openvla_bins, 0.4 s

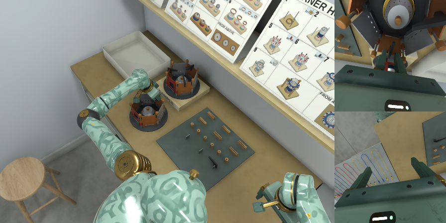R 325 316 812, 1 59 81, -45 -72 53, 110. L -54 -78 1364, 34 34 88, -60 -64 48, 22. Base. Camera 1169, -1 -59 -81

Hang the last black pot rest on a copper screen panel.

128 128 128 128 128 128 255 138 123 98 126 135 143 51 128 128 128
